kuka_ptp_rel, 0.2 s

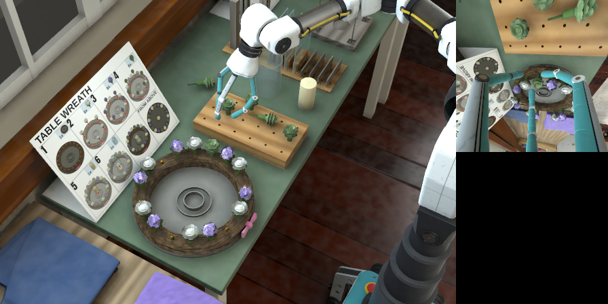R joints 83 38 -88 104 82 -66 -86, 636 -40 935, 17 34 -93, -88 48 2, 46, tips 0 -29 199, 25 16 199, -26 15 199. Torso joints 378. Base. Camera -1 936 2229, 33 -52 -78, -85 -53 -1

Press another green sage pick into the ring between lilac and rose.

PTP_REL {A1 -0.12, A2 4.53, A3 -0.30, A4 0.60, A5 -1.35, A6 0.77, A7 2.24}
GRIP(48.8)
SET_thumb({thumb_x 0.0, thumb_y -1.0, thumb_z 0.2})
SET_index({index_x 1.0, index_y -0.5, index_z 0.0})
